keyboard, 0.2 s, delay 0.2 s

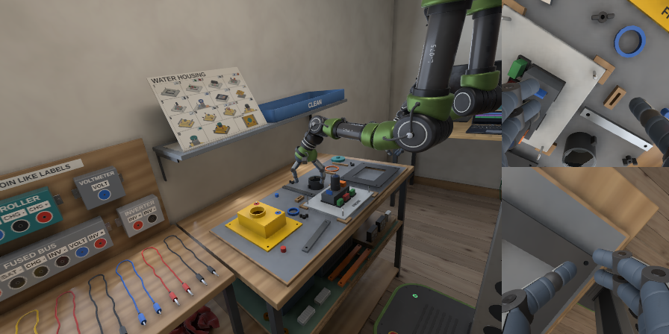R 691 480 1196, 0 100 0, 99 0 -14, 16, tips 0 -17 145, 12 16 147, -12 16 147. L 182 437 924, 3 100 -1, -93 3 37, 90, tips 0 54 146, 12 -53 147, -12 -53 147. Base. Camera 586, -5 35 94, 99 16 0

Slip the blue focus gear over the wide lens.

L> a23 f26 s8
